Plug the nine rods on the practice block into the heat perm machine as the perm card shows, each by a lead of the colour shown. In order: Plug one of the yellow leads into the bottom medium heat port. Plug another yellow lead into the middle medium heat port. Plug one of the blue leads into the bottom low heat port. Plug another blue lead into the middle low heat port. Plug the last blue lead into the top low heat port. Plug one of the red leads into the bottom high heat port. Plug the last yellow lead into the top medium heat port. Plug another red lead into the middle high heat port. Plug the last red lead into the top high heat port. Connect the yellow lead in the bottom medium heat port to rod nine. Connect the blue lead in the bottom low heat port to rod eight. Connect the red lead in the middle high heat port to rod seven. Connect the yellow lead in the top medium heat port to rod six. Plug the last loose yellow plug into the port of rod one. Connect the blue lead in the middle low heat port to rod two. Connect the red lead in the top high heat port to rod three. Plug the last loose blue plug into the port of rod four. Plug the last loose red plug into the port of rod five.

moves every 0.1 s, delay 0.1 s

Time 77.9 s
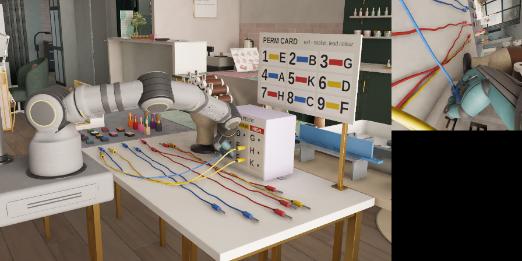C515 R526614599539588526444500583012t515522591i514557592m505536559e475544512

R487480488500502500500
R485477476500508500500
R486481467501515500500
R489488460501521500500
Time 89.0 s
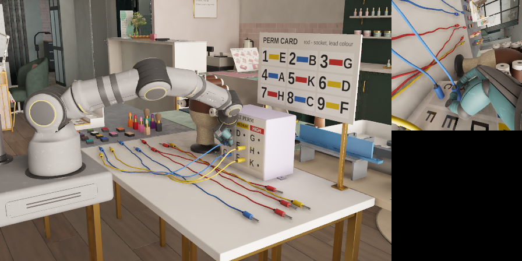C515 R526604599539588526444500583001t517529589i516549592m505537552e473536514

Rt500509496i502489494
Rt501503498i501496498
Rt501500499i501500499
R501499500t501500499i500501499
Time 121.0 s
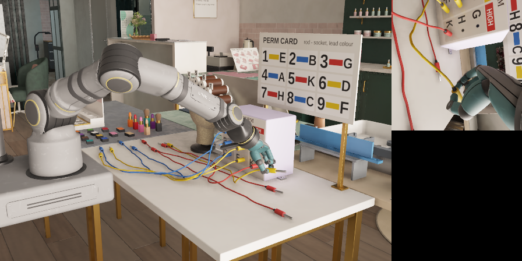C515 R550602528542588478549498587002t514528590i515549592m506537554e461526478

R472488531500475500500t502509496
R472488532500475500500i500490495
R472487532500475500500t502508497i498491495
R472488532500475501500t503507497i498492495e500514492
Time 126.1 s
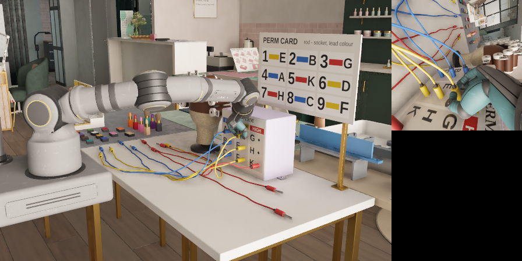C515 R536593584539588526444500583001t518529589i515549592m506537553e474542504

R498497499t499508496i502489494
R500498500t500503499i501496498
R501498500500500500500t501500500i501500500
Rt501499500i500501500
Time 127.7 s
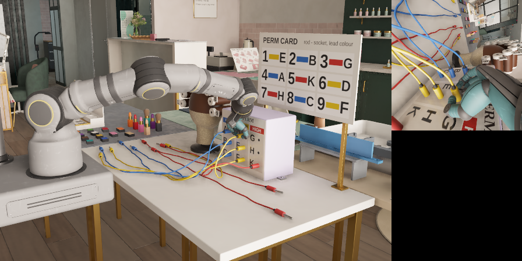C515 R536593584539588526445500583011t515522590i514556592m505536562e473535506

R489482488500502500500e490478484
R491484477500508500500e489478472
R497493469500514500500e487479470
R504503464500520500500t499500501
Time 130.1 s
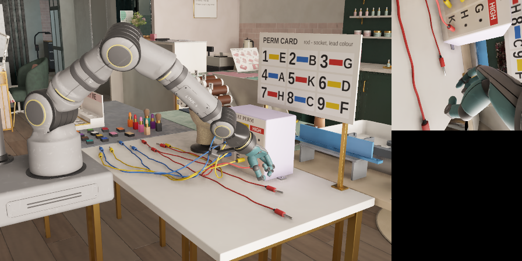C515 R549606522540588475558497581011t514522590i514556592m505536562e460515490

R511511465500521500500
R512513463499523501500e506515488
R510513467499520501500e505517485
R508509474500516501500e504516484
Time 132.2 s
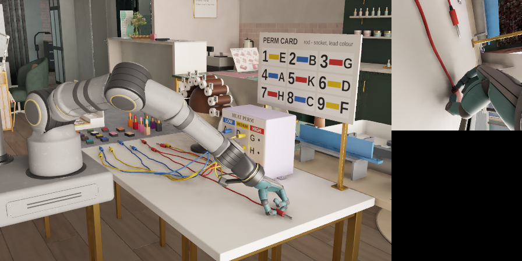C515 R554624505529588463582497557004t515527590i515551592m505536562e464536477

R499487502500497500500t501514492i503485490m501500497
R498476505500494500500t502515492e493481501
R495469510499487500500t501511495i502489494m500500497e490475501
R493470516499481501500t501507497i501492496m500500497e490471507
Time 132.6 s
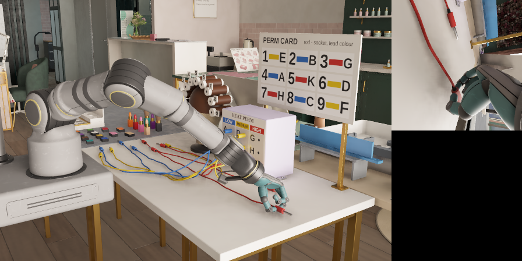C515 R554621506530588464581497559002t515528589i516549591m505536560e463533477

R490474521499477501500t501507498i501493497e493465519
R489477524499475500500m500500497e495462532
R487481526499475500500t501506498i501493497e495467531
R484485527499475500500t501505498i501494497m500500498e495477522
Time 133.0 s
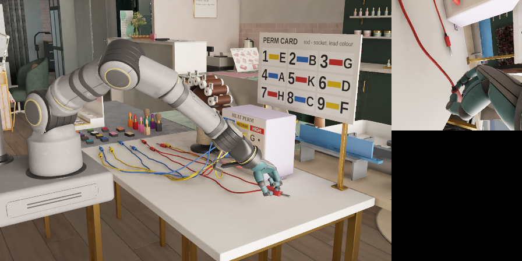C515 R551611513539588471562498578002t515528590i516549592m505536556e460520484

R481490528499475501500t500504498m500500498e495485512
R480492529499475501500m500501498e496491505
R481492530499475501500i500495497e496495501
R481492530499475501500t501504499i500496498m500501499e497498498
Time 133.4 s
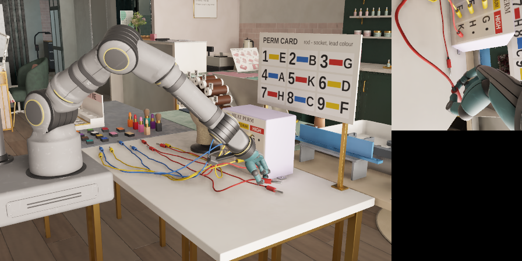C515 R546607521545587481541499591003t515527590i516549592m505537554e459516487

R481492530499474501500e498500496
R481493530499474501500e500502496
R482493530499475501500e501504495
R482493530499475501500e502506495
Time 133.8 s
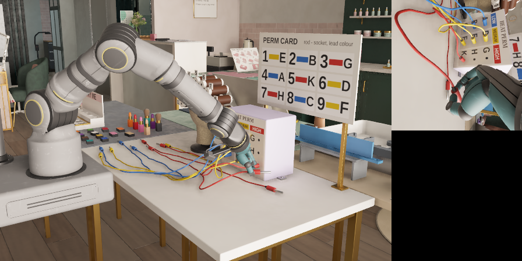C515 R540605531548588493513501599004t515527590i515549592m505538553e458515486

R482492530499475500500e503507495
R484492530499475500500e505510496
R487494531499475500500e510512502
R492498534499475501500e515516509
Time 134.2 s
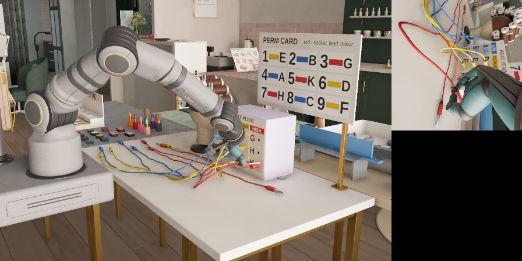C515 R534602542548588506484502599004t515527590i515549592m505538553e459517484

R499501536499475501500e520522514
R504505536499476501500e523528518
R507506532499480500500t501506497i501495497
R507506526499485500500i501494497
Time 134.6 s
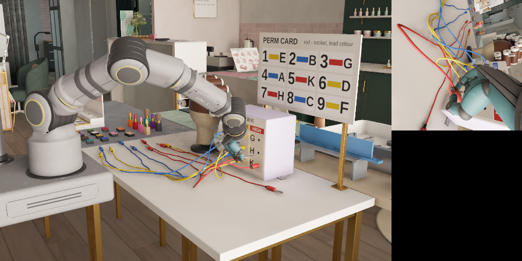C515 R532602553544588518457503590004t515527590i515549592m505538553e465524488

R505503516499491500500t501507497i501493496
Rt501509496i502492495
Rt501506498i501494497
Rt500504499i500496498
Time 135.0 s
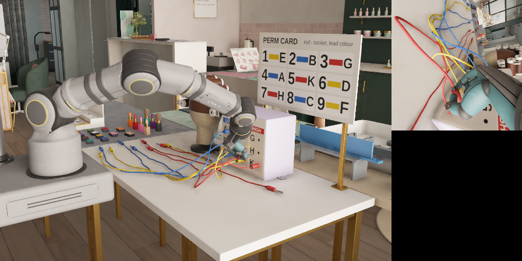C515 R534604560541589523445504583003t515527590i515549591m505538553e469530493

R500500500i500496498
hold
hold
R505499504
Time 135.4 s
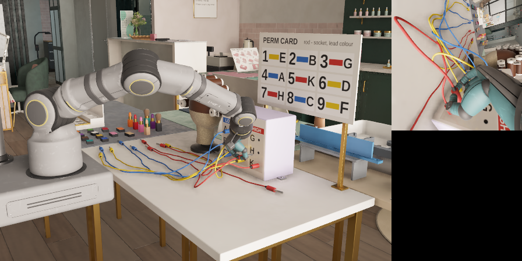C515 R534604560541588523445504583003t515527590i515549592m505538553e469530493

R510498507501500499500
R512498509
R511499507
R508500506
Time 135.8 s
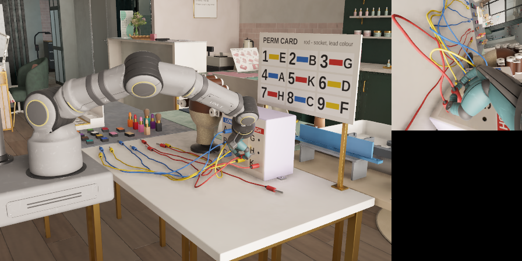C515 R536604562541588523445504583003t515527590i515549592m505538553e470532495

R507500505
R507500505
R507499504
hold
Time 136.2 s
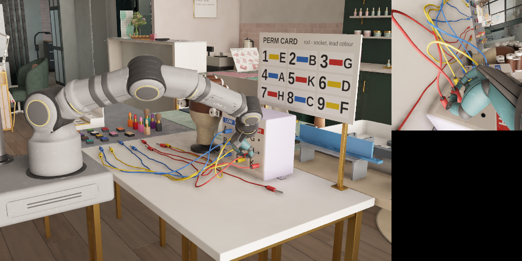C515 R539604564541588524445504583003t515527590i515549592m505538553e471534498

hold
hold
hold
R501500501t501505498i501495498
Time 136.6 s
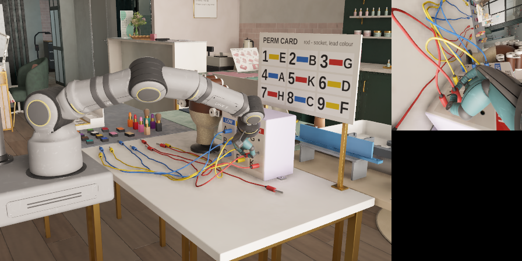C515 R540603564541588524445504583004t515527590i515549592m505538553e472535499

R502500502t502509496i502492495
R504500503t502510496i502491495
R506500504t502510496i502489495
R508500505
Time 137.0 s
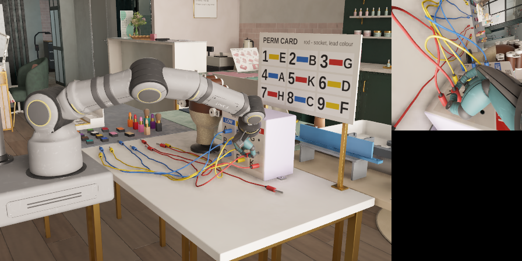C515 R541603565541588524445504583003t515528590i516549592m505538553e472535499

R510501505i501489494
R511500506t500511495i499489493
R511501507t500514493i498487491
R513500508t500516492i496486490
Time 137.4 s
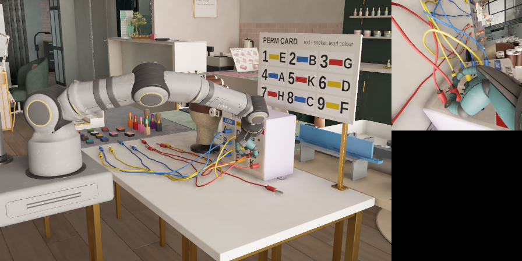C515 R543604566541588524445504583002t517528590i522547592m505538553e473538502

R514501509t501517491i498484489
R514500508t502519489i502482487
R514500507t502521488i504480485
hold
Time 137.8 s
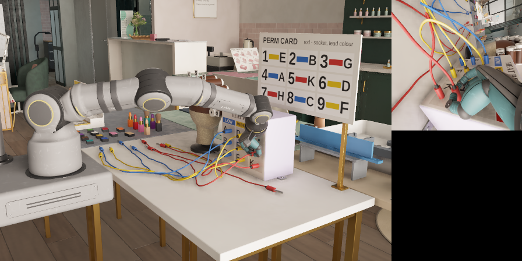C515 R546604569541588524444504583002t516528589i516548592m505538553e474542506

Rt502520489
R507498503t501519489
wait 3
R503498501t500516492i504483488
R500497500t499513494i503485490
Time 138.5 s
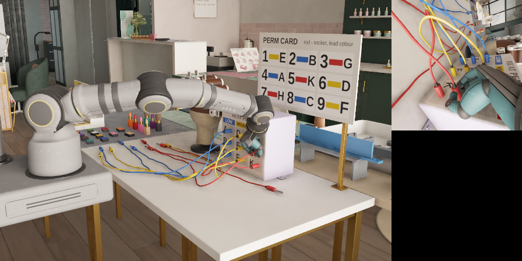C515 R547604569541588524444504583001t517529588i516548591m505538553e475544509

R499497499500501500500t499511495i503487492
R498498499t499508497i502490495
R500498500t501503499i501496499
Rt501500500i500501500
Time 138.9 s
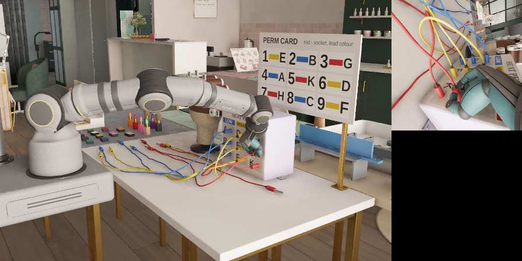C515 R546604569541588523444504583002t516529589i515549592m505538553e474542507

Rt501499499
Rt500499499i499501499
Rt500498499i500502499
Rt499495500i499506499m500500501
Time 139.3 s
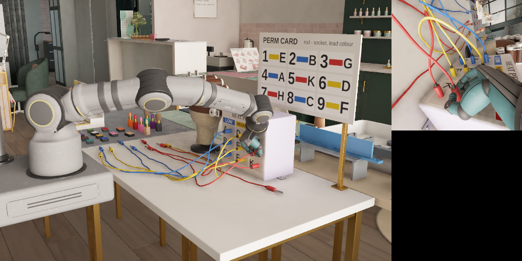C515 R546604569541588523445504583005t517526589i515551592m505538553e474542507

Rt498494501i499507499m500499505
Rt498497502i499504500m500498506
R497494497t499500501m500499506
R491484492500501500500t499501501m500500505
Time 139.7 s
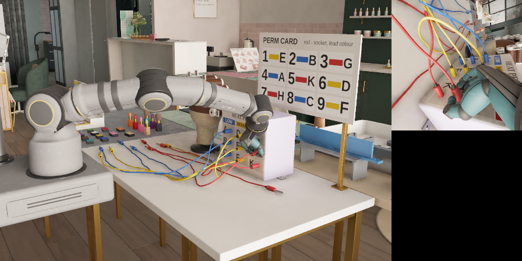C515 R546604569541588523445504583012t515521590i514557591m505536558e474542507

R491478484501505500500i500499500
R499480476501512500500
R510487469502518500500m500500501
R519493465502521500500
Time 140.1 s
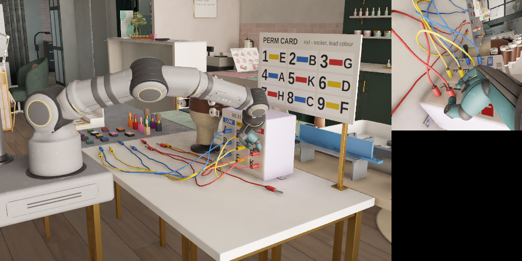C515 R545598563543588521451503587011t515522590i514556592m505536562e472535500

R522496464503523500500
R523497464503524500500
R523497464503524500500
R521497464503524499500
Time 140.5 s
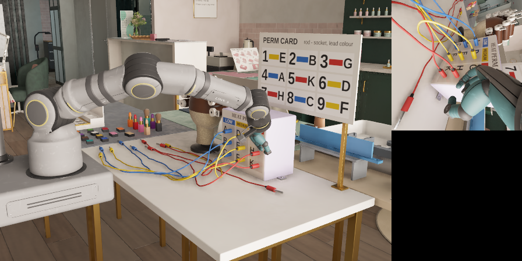C515 R553596550548587510479500598011t515522591i514556591m505536562e469531492

R515497467503524499500e491492482
R506498470502524499500e488486481
R495499474502524500500e483478482
R483501478503524500500e479471484
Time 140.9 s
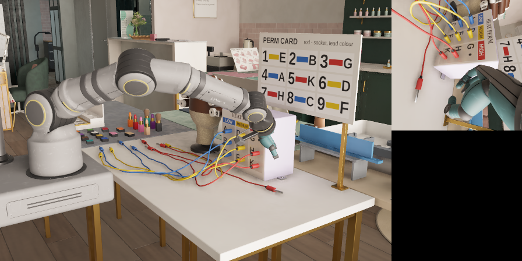C515 R557596540550587501503497600011t515522591i514556591m505536562e467529488

R475504482503524500500
R473507487503524499500
R477510495502524500500
R486514502502524500500
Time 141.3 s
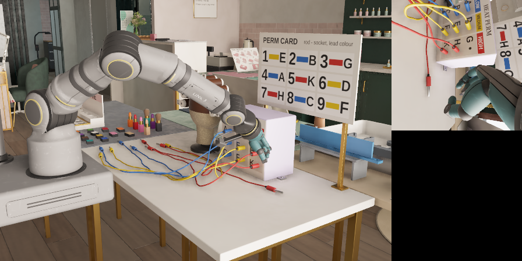C515 R550597534549587490530494595011t515522591i514556591m505536562e460520484

R498517512503524500500
R510519519503524499500e513499540
R517521524503523499500e519512537
R521523525502523500500e521521532
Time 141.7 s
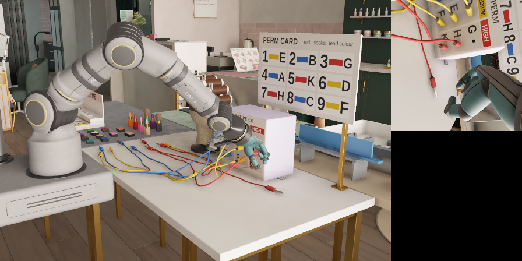C515 R549603538545587481554490583011t515522591i514556591m505536562e460515493

R519523523501521500500e521526526
R516520520501517500500e518525519
R510514514500511500500e513520511
R506507509500506500500e507513505
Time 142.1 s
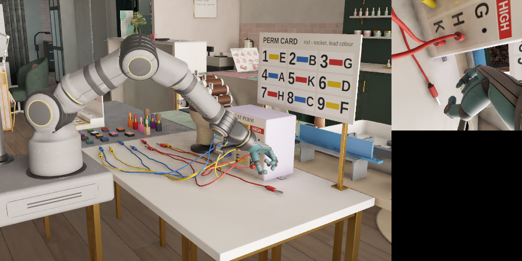C515 R555610545539588473572489569011t515522591i514556591m505536562e467522502

hold
hold
hold
R500500500
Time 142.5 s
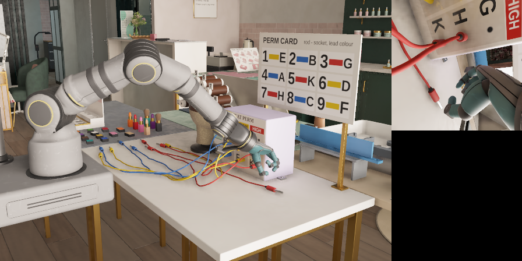C515 R556611546538588471574489566011t515522591i514556591m505536562e468525503

R500502500
R499510499e504509494
R498519499e507518488
R498524499e509524486
R499523499e508526485
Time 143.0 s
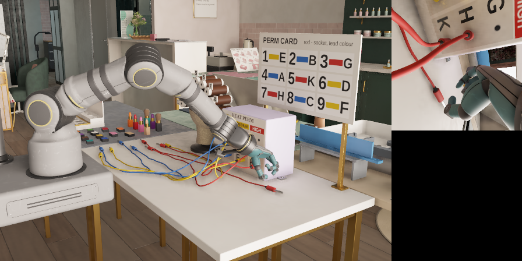C515 R555615546538588471574489566011t515522591i514556591m505536562e469527502

R500520500e507525487
R500518500e505522489
Re503515492
R499506499
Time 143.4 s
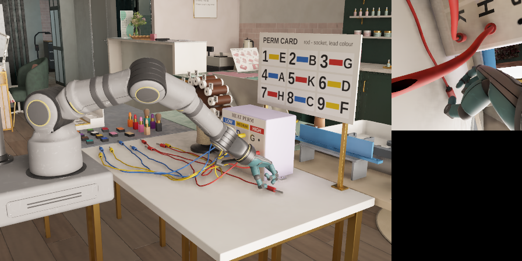C515 R555622546538588471574489566011t515522591i514556591m505536562e472536497

R496503496
R493502494
R494503495
R497503497t500503500i500497500
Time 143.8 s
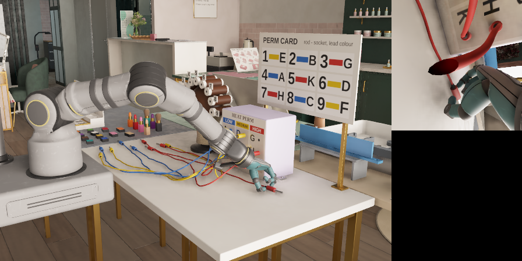C515 R554623544539588471574489566011t515522591i514556591m505536562e472537495

R499504499498501502500t500505500i500499500e501503501
R500504500497501504500i500501500e502502506
R500502500496500505500i500501500e502501506
R500501500496500505500
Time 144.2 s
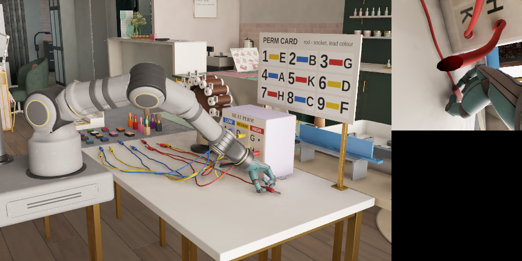C515 R553624544536588469575492566007t514526590i514556592m505536562e472538495

R500499500t501501500
Rt500501500
R500498500t500501500
Rt500502500
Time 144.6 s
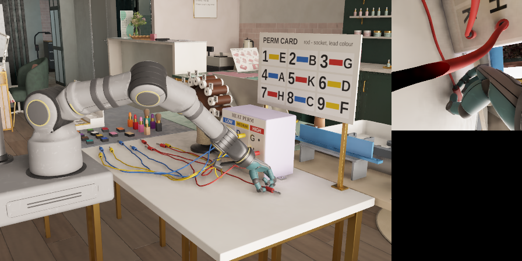C515 R553624544533588467575497566005t514528590i514556592m505536562e472537497

hold
hold
Rt500499499i500498499
Rt501505496i502491496m500500499
Rt500493500i500501500m500501500
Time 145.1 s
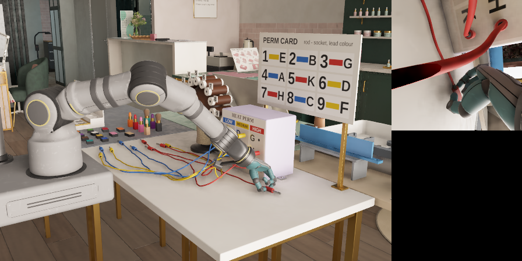C515 R553624544533588467575497566004t515529590i514556591m505536562e472537497

Rt500492502m500500501
Rt500492502i499505502m500500501
Rt499497501i499502501
R500501500t500499500
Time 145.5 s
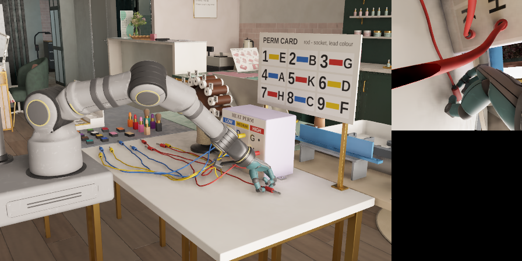C515 R553624544533588467575497566012t515522591i514557592m505536563e472537497

R500502500
R500504500t501505500i501495500
hold
Ri501494500
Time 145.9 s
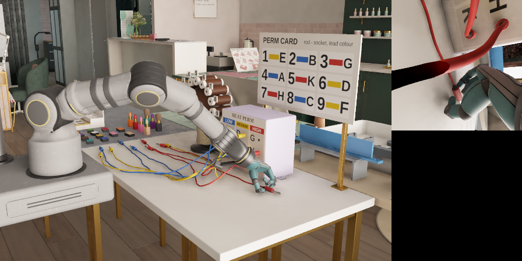C515 R553624544533588467575497566009t514524590i515555592m505536563e472537497

Rt500502500i500495500
R500502500
R500501500t500501500i500499500
Rt501504497i502493496m500500499
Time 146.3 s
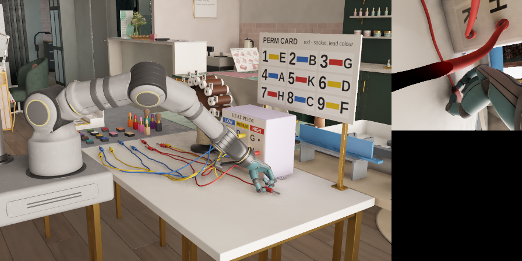C515 R553624544533588467575496566004t514527590i515551592m505536563e472537497

Rt502513493i503486491m500500497
R500500500t502519488i504481486
Rt502515492i503485491m500500497
Rt501511495i502487494m500500497
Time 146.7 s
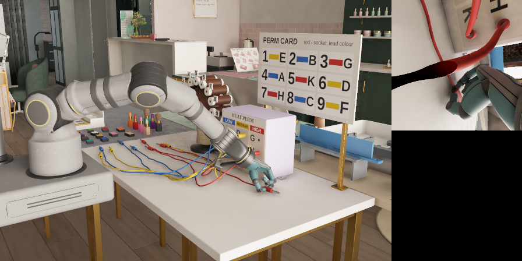C515 R553624544533588467575497566001t514529589i516549590m505536560e472537497

Rt501507498i501491497
R500499500t501505498i501493497m500500497
R499491499500498500500t501504498i501494497
R497481498500495500500t501504498i501495497m500500497
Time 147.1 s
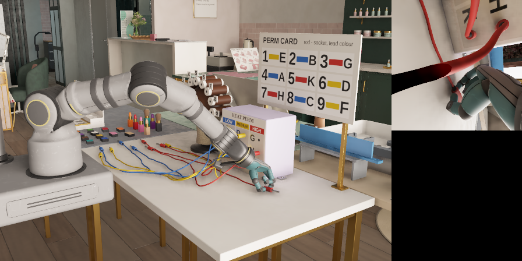C515 R553624544533588467575497566002t514528590i515549592m505537557e472537497

R492474497499489500500t501504499e490481484
R488473496499483501500i501496498m500500498e487480477
R485474495499479501500m500501498
R484475495499477501500t501505498i501495498
